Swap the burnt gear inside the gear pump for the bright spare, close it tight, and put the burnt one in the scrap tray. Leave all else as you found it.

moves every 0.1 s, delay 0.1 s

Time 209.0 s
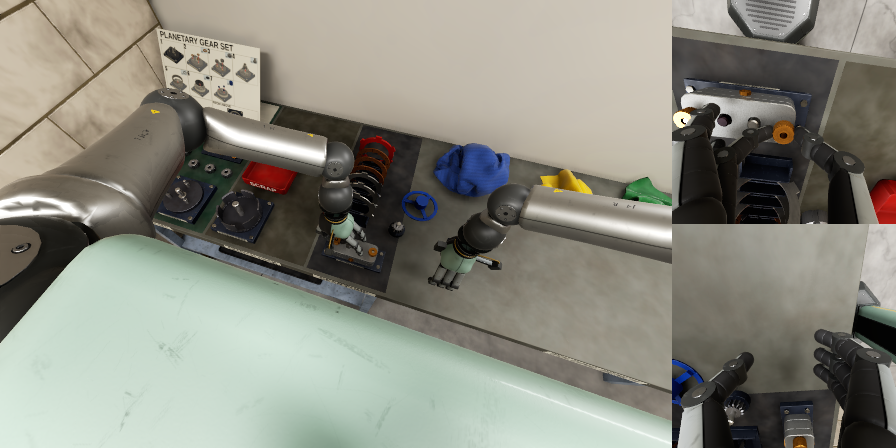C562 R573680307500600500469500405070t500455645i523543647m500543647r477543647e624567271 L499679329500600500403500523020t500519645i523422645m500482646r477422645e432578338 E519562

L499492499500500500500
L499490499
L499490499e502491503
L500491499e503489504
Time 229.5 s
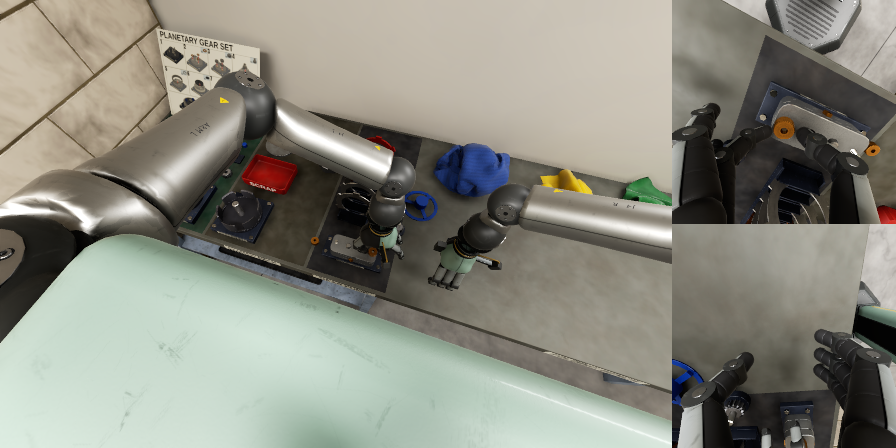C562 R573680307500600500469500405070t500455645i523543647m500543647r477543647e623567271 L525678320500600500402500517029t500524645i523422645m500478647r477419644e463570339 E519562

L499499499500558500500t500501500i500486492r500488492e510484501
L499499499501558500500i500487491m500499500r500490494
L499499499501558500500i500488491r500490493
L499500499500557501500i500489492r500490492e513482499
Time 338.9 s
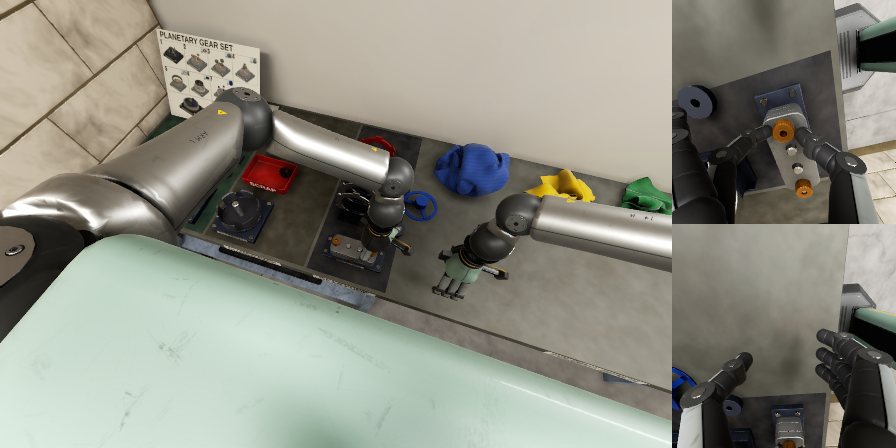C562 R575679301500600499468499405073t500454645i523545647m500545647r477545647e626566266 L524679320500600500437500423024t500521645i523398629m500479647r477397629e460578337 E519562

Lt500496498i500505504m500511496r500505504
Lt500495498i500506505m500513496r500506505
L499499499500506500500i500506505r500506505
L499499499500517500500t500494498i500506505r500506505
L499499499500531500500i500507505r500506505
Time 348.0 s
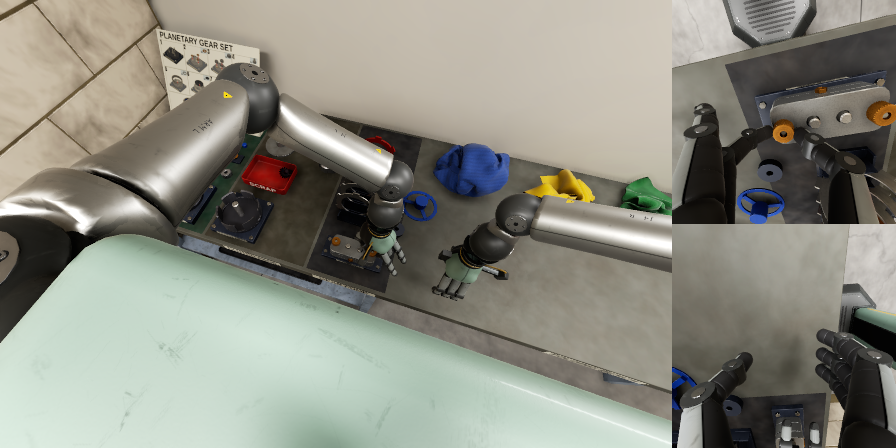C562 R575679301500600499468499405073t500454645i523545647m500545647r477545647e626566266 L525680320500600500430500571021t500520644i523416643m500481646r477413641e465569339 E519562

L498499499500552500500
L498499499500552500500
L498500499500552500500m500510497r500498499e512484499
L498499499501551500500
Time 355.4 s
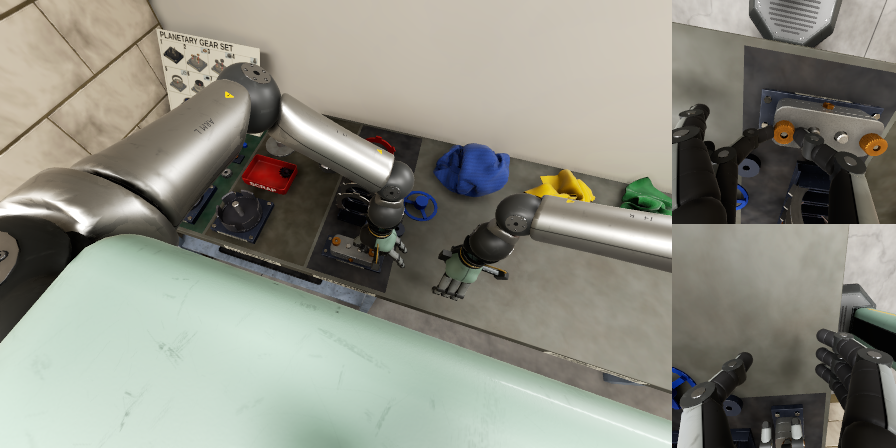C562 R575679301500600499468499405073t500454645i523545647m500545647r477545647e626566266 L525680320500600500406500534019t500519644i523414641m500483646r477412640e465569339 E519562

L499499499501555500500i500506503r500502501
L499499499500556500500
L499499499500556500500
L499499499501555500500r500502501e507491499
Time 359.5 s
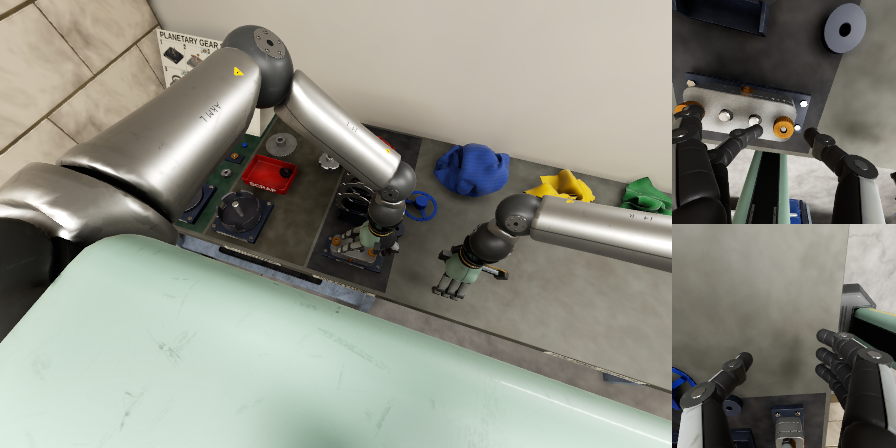C562 R575679301500600499468499405073t500454645i523545647m500545647r477545647e626567266 L525677320500600500598500479050t500534645i523406636m500466646r477404635e471558339 E519562

L485464503500489500500t500509500i500494495r500495496
L476461505500481500500
L468465508500476500500i500496496r500499499
L462473509500475500500t500501500
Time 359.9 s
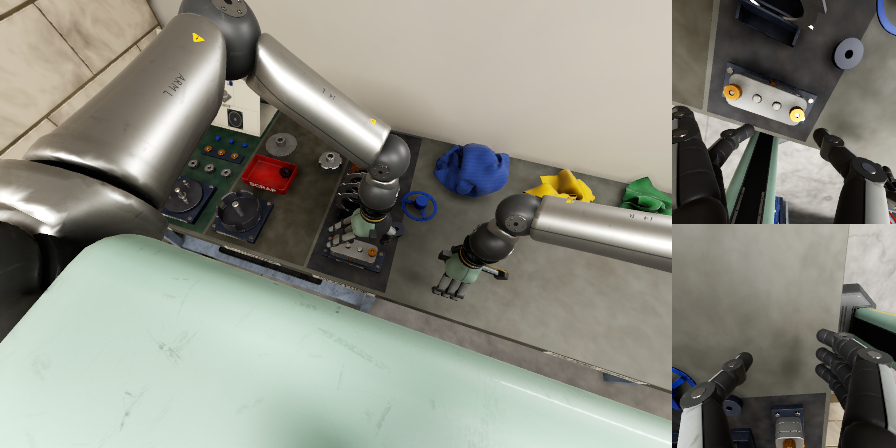C562 R575679301499600499468499405073t500454645i523545647m500545647r477545647e626567266 L516660322500600500600500505069t500544645i523400632m500457646r477398630e457547342 E519562

L455483511500473500500
L454493512500474500500i500497498e451495501
L455499512500477500500e454497498
L459502510499481500500i500497497
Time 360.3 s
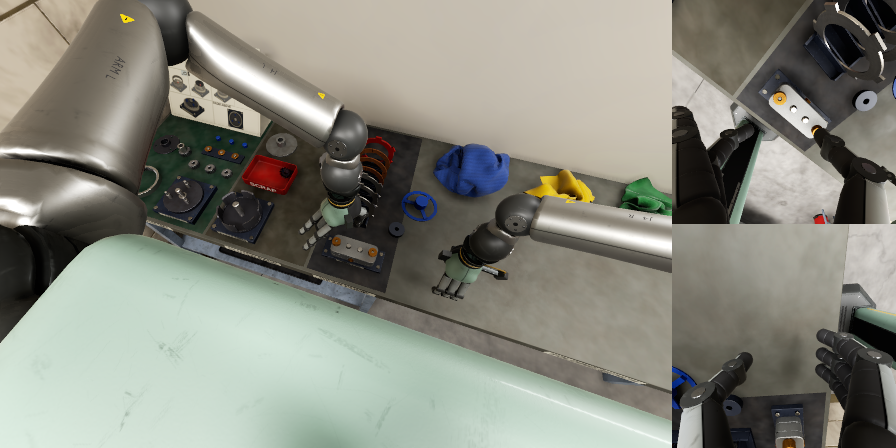C562 R575679301500600499468499405073t500454645i523545647m500545647r477545647e627567266 L497656328501600500591499542070t500544645i523399631m500457646r477398629e436544342 E519562

L469503507499487501500
L481501504500493501500i500499499
L490500501501497501500
L497500500500499500500
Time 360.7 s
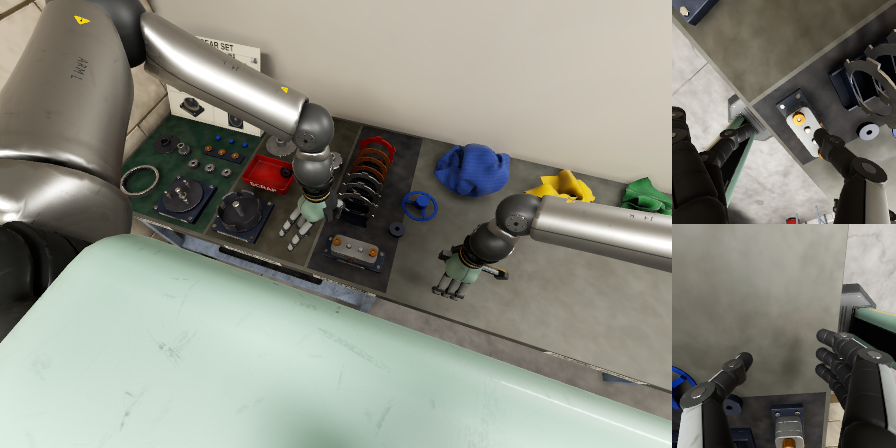C562 R575679301500600499468499405073t500454645i523545647m500545647r477545647e627566266 L488657330500600500584500554070t500544645i523397629m500457646r477398629e427545341 E519562

hold
L500500499500500500500
L499499498
L499499498
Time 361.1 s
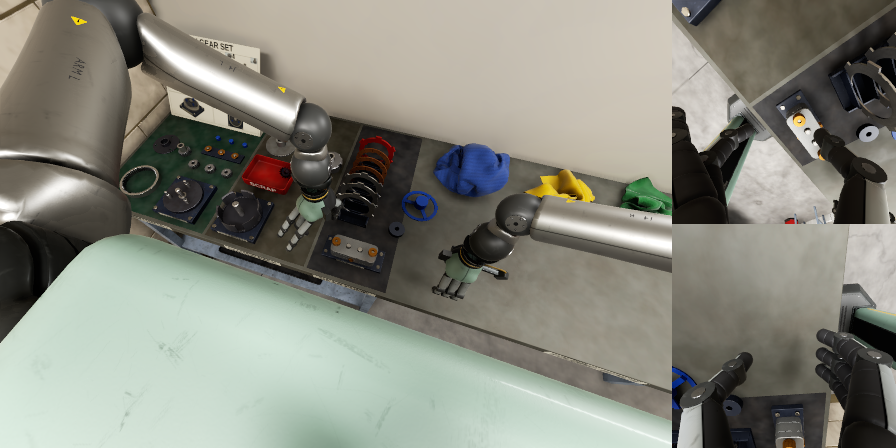C562 R575679301500600499468499405073t500454645i523545647m500545647r477545647e627566266 L487657330500600500584500554070t500544645i523397629m500457646r477398629e426545341 E519562

hold
hold
hold
hold
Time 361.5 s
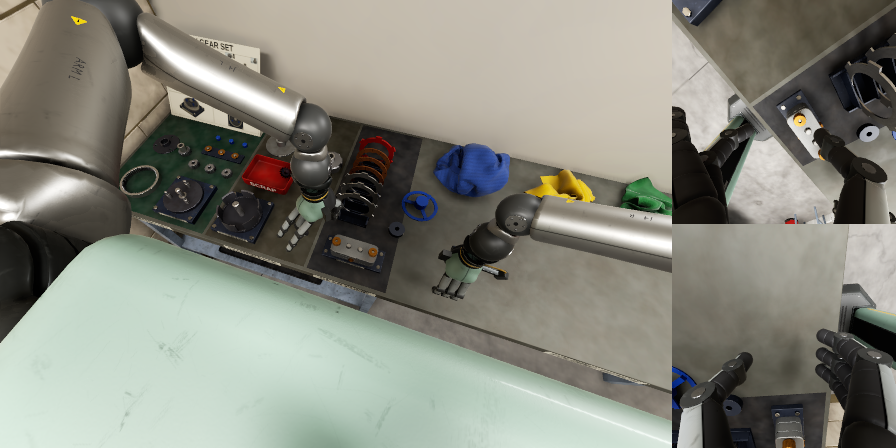C562 R575679301500600499468499405073t500454645i523545647m500545647r477545647e627567266 L487657330500600500584500554070t500544645i523397629m500457646r477398629e426545341 E519562

hold
hold
hold
hold
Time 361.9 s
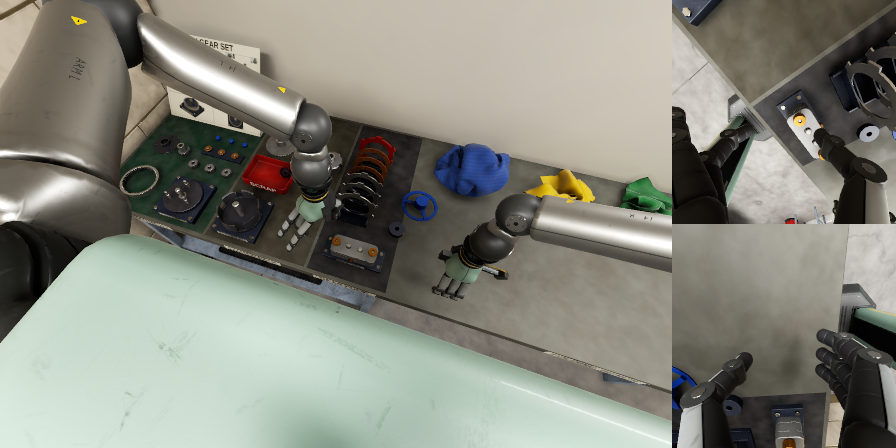C562 R575679301500600499468499405073t500454645i523545647m500545647r477545647e627567266 L487657330500600500584500554070t500544645i523397629m500457646r477398629e426545341 E519562

done
